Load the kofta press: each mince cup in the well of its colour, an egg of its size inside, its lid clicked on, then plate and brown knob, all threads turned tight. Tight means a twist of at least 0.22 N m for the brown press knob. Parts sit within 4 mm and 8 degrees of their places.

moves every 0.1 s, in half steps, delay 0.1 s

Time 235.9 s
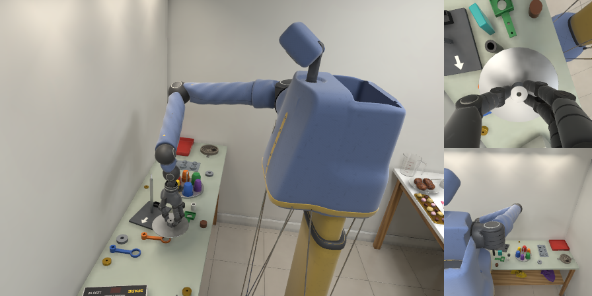C527 R460765562499600500582500443020t500478676i515518678m485521678e457639659

R515490601500502500500e549484601
R516490601e554482603
R517490602e558482598
R515490599e563486593
R516492601e568486591
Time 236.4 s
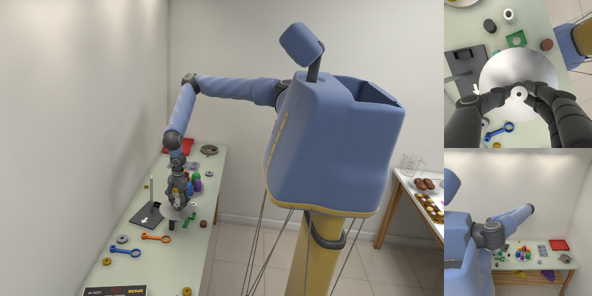C527 R463763591499600500582500443020t500478676i515518678m485521678e471634687

R516492601502502499500e571486589
R516490601e577482590
R516488601e582480587
R516488601e586482583
R516490601e591488578
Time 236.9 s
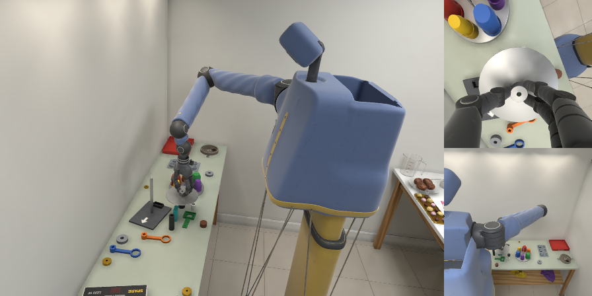C527 R467761620500600500581500442020t500478676i515518678m485521678e491630711

R515492599500502500500e593484574
R516490601
R515488599
R514490588
R513492573
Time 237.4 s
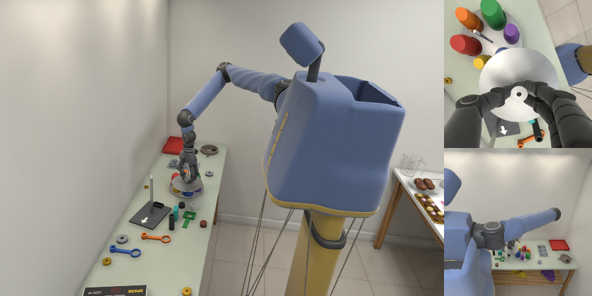C527 R471760648500600500581500441020t500478676i515518678m485521678e516626730

R509494550
R505494527e526490513
R503494510
hold
hold
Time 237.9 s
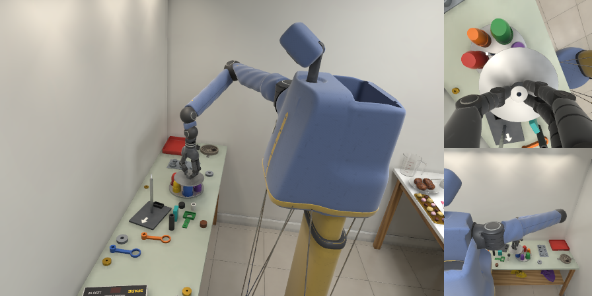C527 R472759658500600500581500441020t500478676i515518678m485521678e527624736

hold
hold
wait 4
R502494495
hold
hold
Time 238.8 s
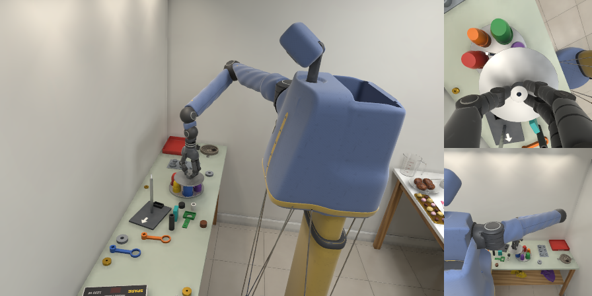C527 R472759657500600500581500441020t500478676i515518678m485521678e527624736

R502496499
hold
R501496502
R498496522
R492498548
R488498577
